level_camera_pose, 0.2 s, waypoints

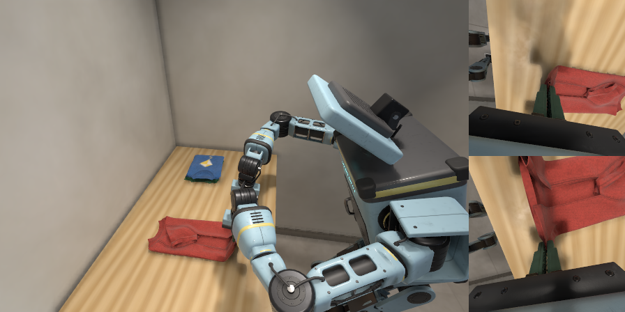R 36 737 753, -11 99 -6, -98 -10 14, 4. L 11 737 596, -10 99 8, -97 -11 19, 4. Base. Camera 1650, 0 54 84, 100 -1 0
R509684438489599494402490514004 L503684399490599508403489519004 B500500500

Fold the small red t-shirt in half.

R508685438489599494402490515000 L502685399491599508402489519000 B528501501
